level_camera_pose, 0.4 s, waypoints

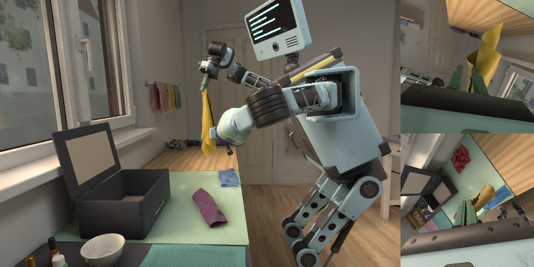R 16 -52 1179, -39 91 -14, 50 34 80, 2. L 80 158 1123, -8 14 99, -100 0 -8, 24. Base. Camera 389, -1 14 99, 100 5 0
R504487545461591486550534580002 L520539531492514599400500492024 B500500500

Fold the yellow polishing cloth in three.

R504487545460591486550534580000 L520540531492514599400500492024
